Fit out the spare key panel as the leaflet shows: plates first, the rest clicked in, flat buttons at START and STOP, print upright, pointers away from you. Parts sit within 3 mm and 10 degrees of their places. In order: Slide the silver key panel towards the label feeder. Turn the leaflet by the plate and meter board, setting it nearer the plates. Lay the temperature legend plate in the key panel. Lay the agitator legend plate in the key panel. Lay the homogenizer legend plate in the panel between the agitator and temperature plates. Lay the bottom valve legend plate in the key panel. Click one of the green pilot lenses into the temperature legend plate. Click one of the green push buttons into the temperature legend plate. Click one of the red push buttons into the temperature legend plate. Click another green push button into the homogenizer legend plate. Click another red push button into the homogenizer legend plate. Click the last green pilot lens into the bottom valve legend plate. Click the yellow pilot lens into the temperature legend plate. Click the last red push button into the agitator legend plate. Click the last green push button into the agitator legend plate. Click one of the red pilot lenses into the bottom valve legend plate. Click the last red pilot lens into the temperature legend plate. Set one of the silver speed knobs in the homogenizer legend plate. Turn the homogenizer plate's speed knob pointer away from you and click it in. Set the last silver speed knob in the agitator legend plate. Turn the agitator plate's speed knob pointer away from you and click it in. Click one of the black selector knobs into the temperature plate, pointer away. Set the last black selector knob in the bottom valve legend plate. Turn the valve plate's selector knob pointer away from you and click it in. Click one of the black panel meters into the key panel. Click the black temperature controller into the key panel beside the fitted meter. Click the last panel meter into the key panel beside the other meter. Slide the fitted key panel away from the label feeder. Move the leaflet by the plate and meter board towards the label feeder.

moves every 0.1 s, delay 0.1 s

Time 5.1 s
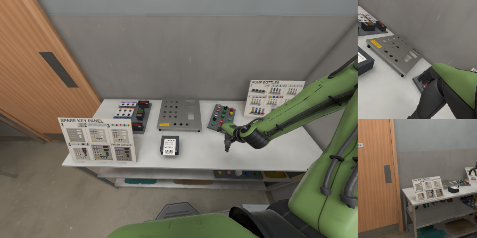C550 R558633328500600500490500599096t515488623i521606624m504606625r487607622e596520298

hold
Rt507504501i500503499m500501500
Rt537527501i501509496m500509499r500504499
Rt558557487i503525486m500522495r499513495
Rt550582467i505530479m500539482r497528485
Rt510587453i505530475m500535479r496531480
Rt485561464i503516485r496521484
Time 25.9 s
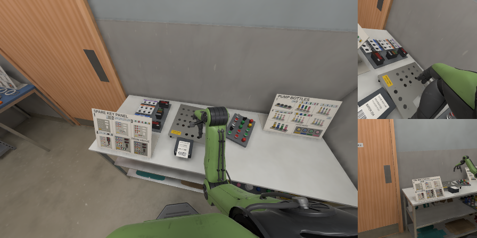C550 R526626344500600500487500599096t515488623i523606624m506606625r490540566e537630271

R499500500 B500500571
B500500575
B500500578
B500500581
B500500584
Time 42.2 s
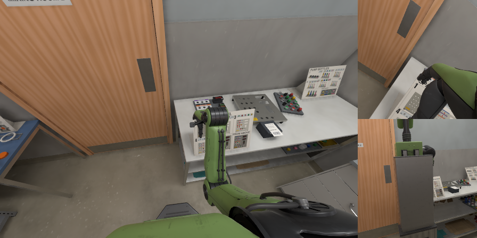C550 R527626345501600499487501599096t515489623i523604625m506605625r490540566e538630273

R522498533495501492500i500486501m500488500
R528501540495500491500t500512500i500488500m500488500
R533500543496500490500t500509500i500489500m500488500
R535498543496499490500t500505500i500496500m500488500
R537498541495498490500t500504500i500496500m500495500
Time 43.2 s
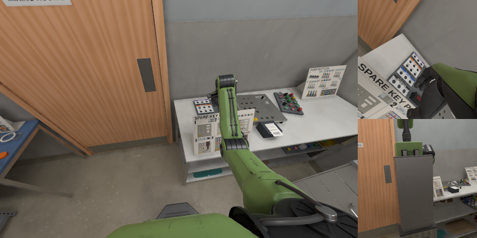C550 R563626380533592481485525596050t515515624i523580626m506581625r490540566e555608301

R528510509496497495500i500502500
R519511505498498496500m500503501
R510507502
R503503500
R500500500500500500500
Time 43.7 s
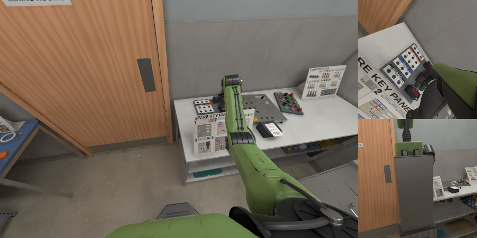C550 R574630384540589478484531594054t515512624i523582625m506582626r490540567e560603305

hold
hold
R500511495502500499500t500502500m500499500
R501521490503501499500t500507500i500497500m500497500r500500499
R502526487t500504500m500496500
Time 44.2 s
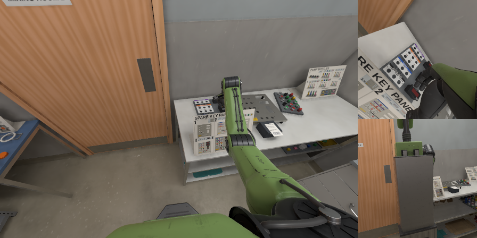C550 R574633383541589479484530594053t515513624i523581625m506581626r490540567e560604304

R502522488499500499500t500508500i500491500m500491500
R501518491t500511500i500488500m500488500
R501513494498500500500t500504500i500495500m500494500
R500508496t500503500i500495500m500494500
R500505497499500500500t500503500i500495500m500494500
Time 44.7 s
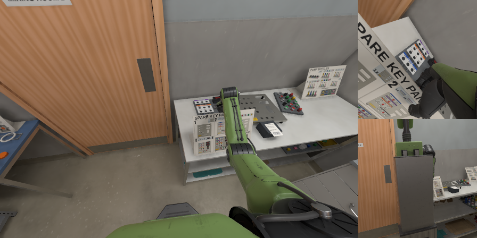C550 R575643378541588478485531594031t515524625i524571625m506570626r490540566e561611297

hold
Rt500505500i500494500m500494500
Rt500505500i500495500m500494500
Rt500505500i500494500m500494500
Rt500505500i500494500m500494500
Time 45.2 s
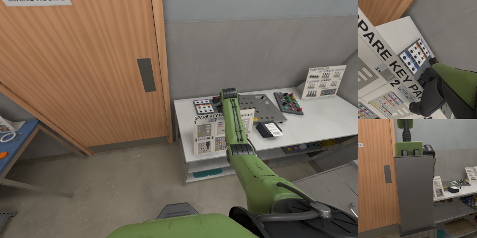C550 R575644378541588477485531594017t516530625i524562626m506560626r490540566e561611297

Rt499505500i500494500m500494500
Rt499505500i500494500m500494500
Rt500505500i500494500m500495500
Rt500506500i500494500m500498499
Rt500504500
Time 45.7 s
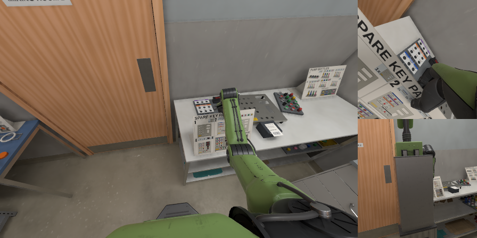C550 R575644378541588477485531594002t515536625i524553626m506553627r490540566e561611297

Rt501510496i499495497m500493496r500500499
Rt502519492i497491495m499488494r500500497
Rt503525488i496488494m498485492
Ri497489495r500500497
Ri498488495r500500497
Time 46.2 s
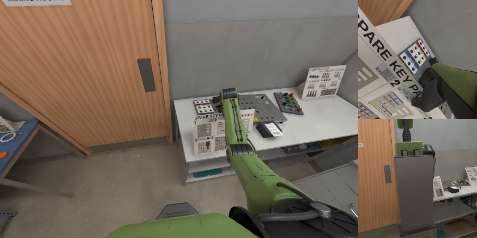C550 R575644378541588477485531594000t515539624i523551625m509552625r490540563e561611297

hold
Ri497489495r500501497
hold
R500499498499500500500r500501497
R501497495498500500500
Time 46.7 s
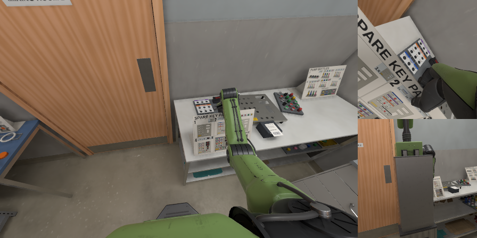C550 R575644377541588477485532594000t516539624i524551625m509552625r490541558e561611297

R501496494498500500500
R500497495498500500500r500501499
R500497495498500500500
R501496495498500500500
R501496495498500499500
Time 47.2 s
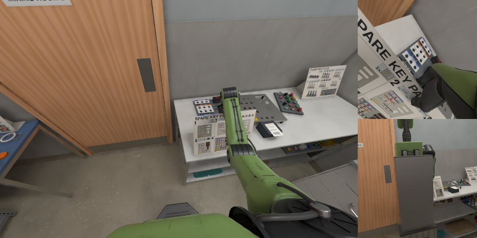C550 R575642375542587474485535592000t516539624i524551625m509551625r490542557e561611297

R501496495
R500496495498500500500
R500496495498500500500
R500496495498500500500
R501496495498500500500
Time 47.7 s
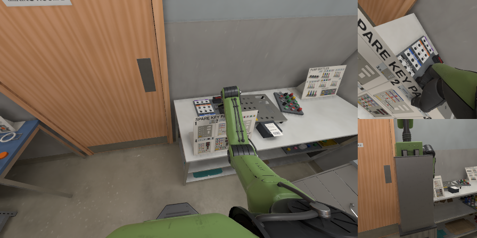C550 R575641372543586471485538591000t516539624i524551625m509551625r490542557e562611296

R501496495498500500500
R501495495498500500500
R501495495498500500500t503525489i497490496r500501499
R501495496498500500500
R500495496498500500500
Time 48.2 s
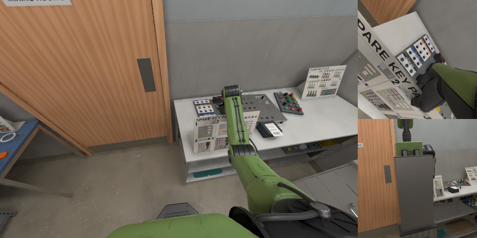C550 R576639369543584468485542590000t516538624i525551625m508551625r490543556e563611296

R500495495498500500500
R501495495
R501495496499500499500
R500494497
R500493498499500500500
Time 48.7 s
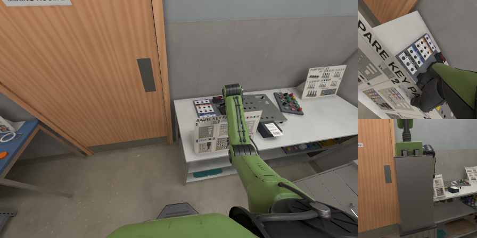C550 R576637367543583466486544589000t517538624i525552625m508550625r490543556e563611296

R500493499498500500500
R500493498
R500494498
R500493499
R500493499
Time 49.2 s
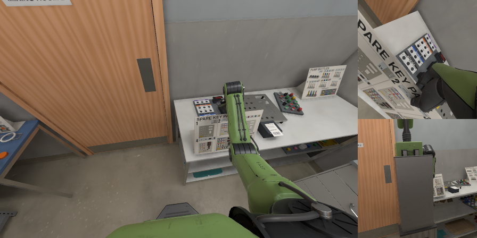C550 R576633367543583465486545588000t517538624i525552625m508550625r490543556e563610297

R500493499
R500493500
R500493500
R500495500
R500497499
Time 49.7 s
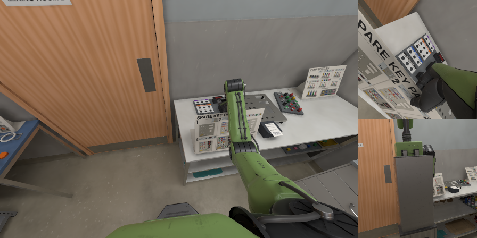C550 R576631367543583465486545588000t517538624i525552625m508550625r490543556e563609298

hold
hold
hold
hold
hold
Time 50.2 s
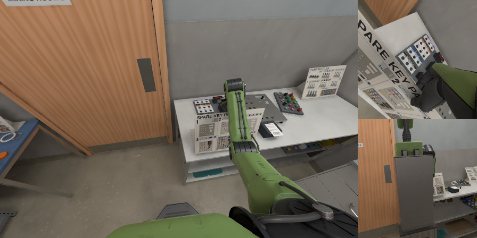C550 R576630367543583465486545588000t517538624i525552625m508550625r490543556e563609298

R501499499
hold
hold
R497498500501500500500
R494497501503500500500
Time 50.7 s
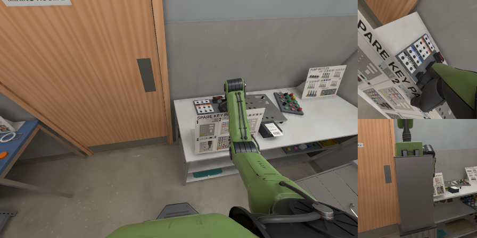C550 R576630367543583465486545588000t517538624i525552625m508550625r490543556e563609298

R490497496504500501500t501526488m497488494
R486498491504500501500
R482498486505500501500m499490495
R479498485507499502500m504495498
R476499486508498502500
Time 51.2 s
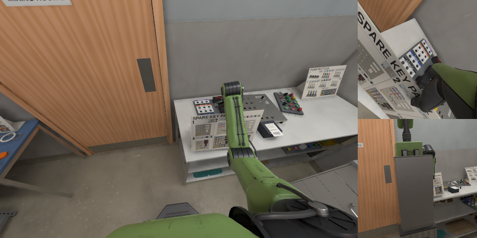C550 R570630363542586472485537592000t517539624i525552626m504549625r490543556e562613294

R473499487509495503500m500492496
R471499489508492503500t500525489m499490494
R469499490507490502500
R468499493506488502500m498488493
R466499496505486502500
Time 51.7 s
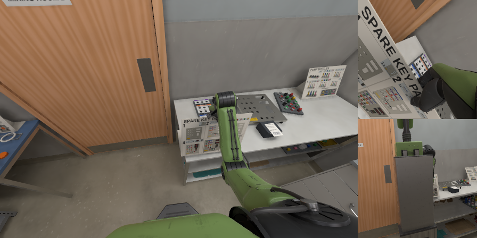C550 R553630358540591493469521593000t517539624i525552626m509551625r490543556e554623284

R466499500504485502500
R466499503502485501500
R466499507500484500500
R467499511499483499500
R469499513498483498500
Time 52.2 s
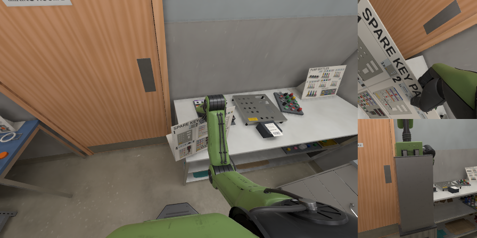C550 R538630360539592506446518582000t517539624i525552626m508551625r490543556e543625283

R472499514497483497500
R476499513496482496500
R480499512496482495500
R486499510496485495500
R491499507497488496500t499525489
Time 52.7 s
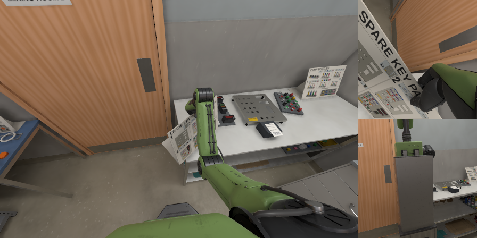C550 R525630368543589514424528558000t517539624i525552626m508550625r490543556e532618291

R494499505498490496500
R496499504498491496500
R497499505498491496500
R498498506498491496500
R499499505498491496500
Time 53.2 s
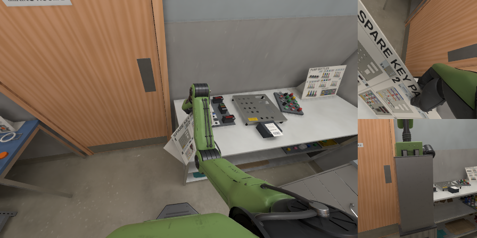C550 R523630371546587518417535544000t517539624i525552626m508550625r490543556e530615294

R499499505498490496500
R499499507498487494500
R499499509498484493500
R499499510498483493500
R499500509499483494500
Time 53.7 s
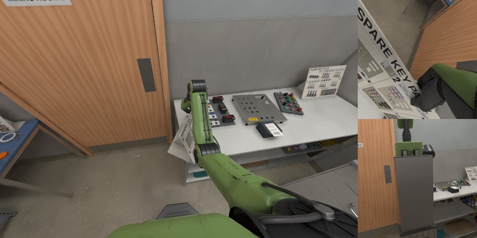C550 R523630376550582527414546520000t517539624i525552626m508550625r490543556e529610299

R499499507499484494500
R499499505499485495500
R500499504500486495500t498525488i497490496m497490495
R500499503500486495500
R501499502501488496500
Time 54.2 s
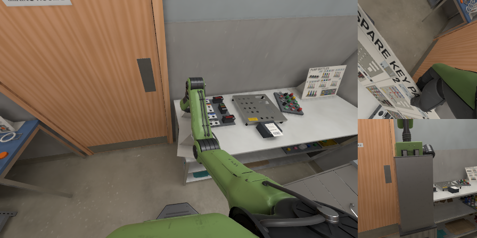C550 R522630379549578539416554498000t517539624i525552626m508550625r490543556e528608301

R501499501501489496500
R501500500500491497500
R501499499500494498500
Rm498491495
R501499500500499499500
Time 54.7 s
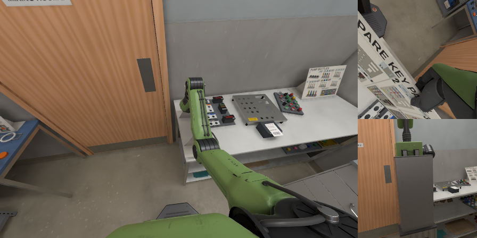C550 R522630380545576547420558484000t517539624i525552626m507550625r490543556e528608301

R501499500
Rt498525488m499492496
hold
R501499500
hold
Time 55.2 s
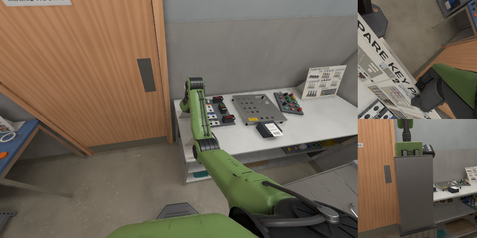C550 R522630380545576547420558484000t516539624i525552626m505550625r490543556e528608301

R502499501
hold
hold
hold
R496502500500500500500
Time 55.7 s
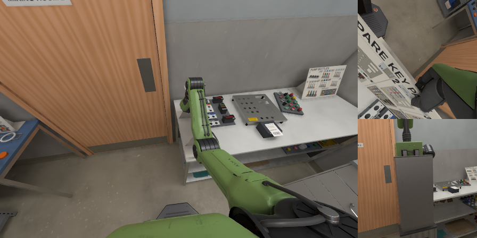C550 R522630380546576547420558484000t516539624i525552626m505550625r490543556e528608301

R491507500500500501500t498525488i496489495m501493496
R490512500500500501500
R493516499
R496517499
R499516499m499491496
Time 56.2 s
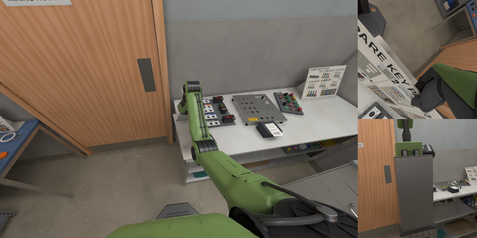C550 R518637380544577547419556484000t516539624i524552625m507551625r490543556e526609299

R500513500
R500510500
R497507499500500500500
R494505498
R493505498500500501500
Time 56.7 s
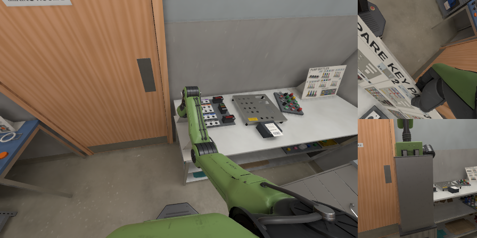C550 R517642380543577547418556483000t516539624i524552625m507551626r490543556e526611298

R493504499
hold
R499500499500500500500
hold
hold
R501501500
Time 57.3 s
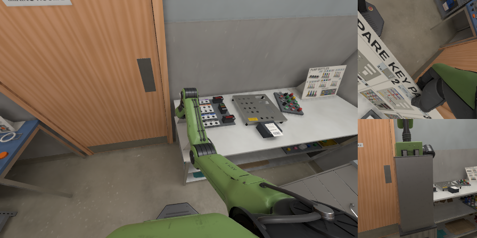C550 R515643379542578547418555483000t516539624i524552625m508551626r490543556e525611297

R501504500t498519493i498492497m498493497
Rt499506498i499497499m499497499
Rt500499500i500501500m500501500
Rt500498500i500503500m501502500
Rt500498500i500504500m501504500
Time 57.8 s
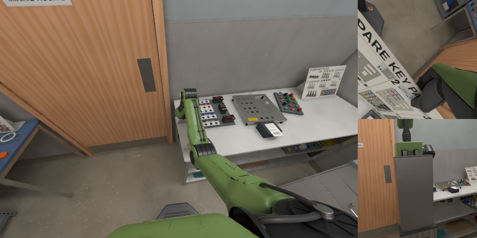C550 R515644380542578547418555484001t516537624i525553625m507552626r490543556e525611297

Rt500497500i500505500m501505500
Rt500489500i500512500m500514500r500498504
R499500500t500481500i500519500m499520499r500497506
Rt500477500i500523500m499523499r500498507
Rt500486500i499516500r500499506
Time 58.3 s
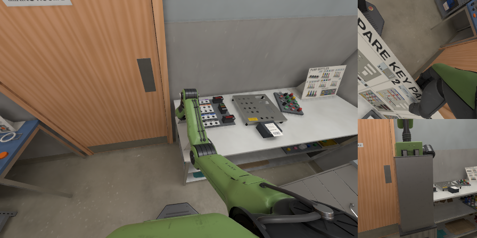C550 R515645380542578547418555483032t515522625i525569625m507570625r490541560e525611297

Rt500493500m499508500r500500504
Rr500500503
Ri500501500
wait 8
R500497500
R499493500
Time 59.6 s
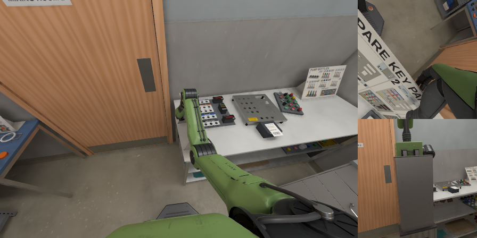C550 R515645380542578547418555483055t515512625i524582625m506582625r490540566e525611297

R495487499500500501500
R490481498500500502500
R486473497500500502500
R484469496499501503500t500496500i500504500m500504500
R483474492498505505500t500488500i500513500m500513500
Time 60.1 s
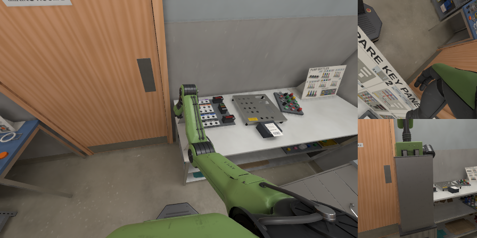C550 R511636379540579547417553483055t515512625i524582625m506582625r490540566e522609298

R485482488498510506500i500512500
R487489485498514508500
R490494484498516508500
R493497484497517508500
R496498485497518508500
